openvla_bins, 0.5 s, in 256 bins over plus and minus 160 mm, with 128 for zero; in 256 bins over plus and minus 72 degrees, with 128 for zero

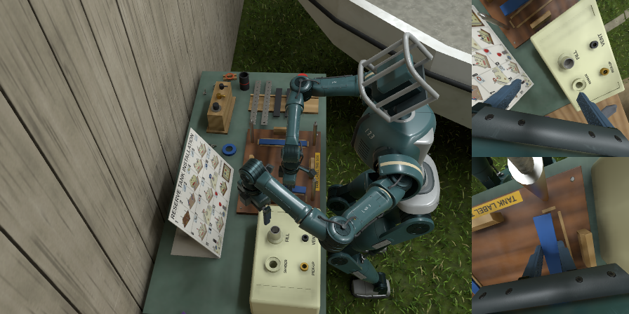R 216 119 1839, 8 63 78, -20 77 -60, 29. L 63 172 1530, 8 62 78, 61 59 -53, 110. Base. Camera 1593, -8 -62 -78

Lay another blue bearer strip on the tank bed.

127 141 126 128 126 124 0 128 128 128 128 128 128 255 128 128 128
